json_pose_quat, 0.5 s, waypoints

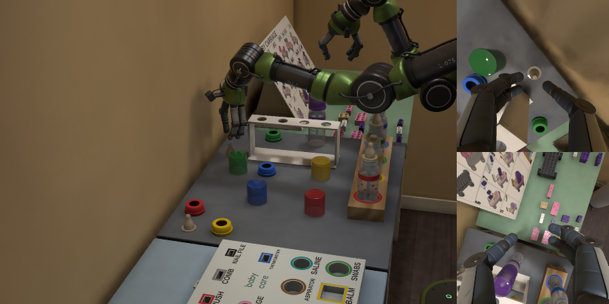R 542 -198 233, 16 -38 -91, -92 -38 0, 50, tips 0 -34 146, 12 33 147, -12 33 147. L 802 70 79, 8 8 -99, 69 -72 0, 31, tips 0 24 145, 12 -23 146, -12 -23 146. Base. Camera 280 1614 831, 29 -85 -45, -95 -30 -5
{"right": {"position": [0.542, -0.198, 0.233], "rotation": [0.115, 0.813, -0.544, 0.173], "gripper": 0.050, "thumb": [0.000, -0.034, 0.146], "index": [0.012, 0.033, 0.147], "middle": [-0.012, 0.033, 0.147]}, "left": {"position": [0.802, 0.070, 0.079], "rotation": [0.024, -0.927, -0.371, -0.054], "gripper": 0.031, "thumb": [0.000, 0.024, 0.145], "index": [0.012, -0.023, 0.146], "middle": [-0.012, -0.023, 0.146]}, "base": [0.000, 0.000, 0.000]}

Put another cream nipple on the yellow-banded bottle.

{"right": {"rotation": [0.116, 0.813, -0.544, 0.173]}, "left": {"position": [0.805, 0.066, 0.019], "rotation": [0.022, -0.927, -0.371, -0.056], "index": [0.012, -0.024, 0.146]}}
